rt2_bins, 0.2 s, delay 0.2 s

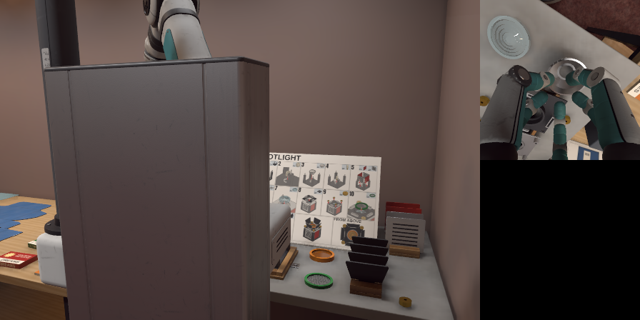R 391 344 890, 0 -1 -100, 43 90 -1, 36, tips 0 -26 146, 25 -8 147, 15 21 146, -16 21 147, -25 -8 147. Base. Camera -491 -257 1262, 92 35 -17, 36 -93 -1

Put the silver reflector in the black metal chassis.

0 128 129 126 128 128 128 197 128 128 128 128 128 128 128 128 128 128 128 128 128 128 128 128 128 128
